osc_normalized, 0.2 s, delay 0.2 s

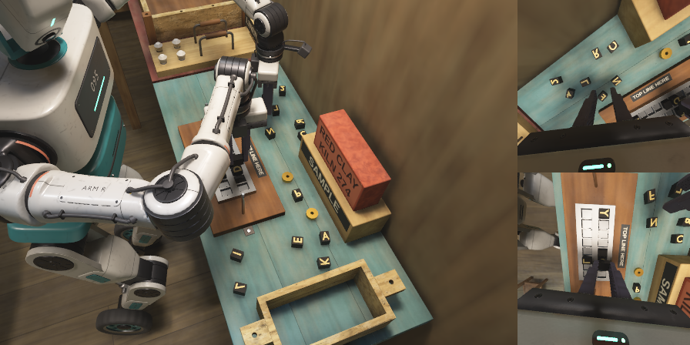R 428 -23 94, 1 0 -100, 98 21 1, 25. L 513 163 85, 2 -1 -100, -12 -99 1, 33. Base. Camera 437 -598 845, 4 57 -82, 100 -4 3

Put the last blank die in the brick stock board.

[-0.089, 0.026, -0.067, 0.003, 0.002, 0.007, 1.00, 0.036, 0.063, -0.084, -0.007, -0.001, 0.031, 0.48, 0.000, 0.000, 0.000]
